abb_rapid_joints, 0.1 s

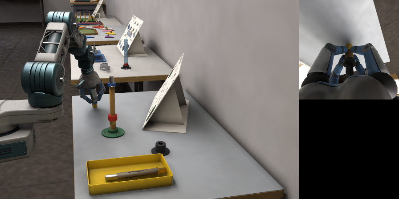R joints 14 -75 48 83 6 35 -31, 499 406 56, 19 18 -97, 2 98 18, 20, tips 0 -19 158, 19 0 158, 0 20 158, -20 0 157. Torso joints 546. Base. Camera 107 -1155 642, 38 86 -35, 91 -40 1
MoveAbsJ [13.7,-75.0,47.8,82.8,5.9,34.9,-30.5], vmax, fine, tool0;
g_MoveTo 20.2;
Set_thumb [0.0,-19.0,157.5];
Set_index [19.3,0.0,157.9];
Set_middle [0.0,20.2,157.8];
Set_ring [-20.1,0.0,157.3];
Set_torso [545.9];
Set_base [0.0,0.0,0.0];

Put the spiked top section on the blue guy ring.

MoveAbsJ [13.3,-74.6,42.8,82.9,6.4,39.7,-31.2], vmax, fine, tool0;
g_MoveTo 5.3;
Set_thumb [0.0,-11.6,154.0];
Set_index [7.7,0.0,152.3];
Set_middle [0.0,8.7,151.6];
Set_ring [-9.9,0.0,152.1];
